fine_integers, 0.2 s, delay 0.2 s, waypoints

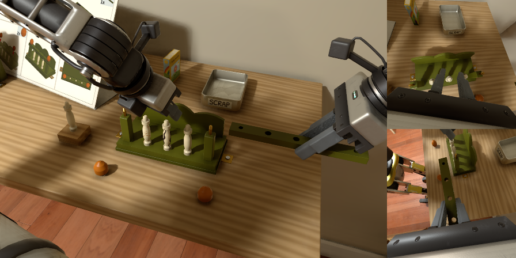R 442 -288 137, -12 56 -82, 98 21 0, 21. L 436 -36 115, 58 -8 -81, -15 -99 0, 29. Base. Camera 24 -313 471, 68 37 -63, 49 -87 2
44248,-28795,13656,-16508,-20337,-5199,2136,43585,-3556,11499,29395,-2239,9578,2901,0,0,0

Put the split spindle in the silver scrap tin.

44149,-28779,13643,-16499,-20371,-5213,53,43567,-3619,8483,29396,-2239,9576,2901,-68,0,0
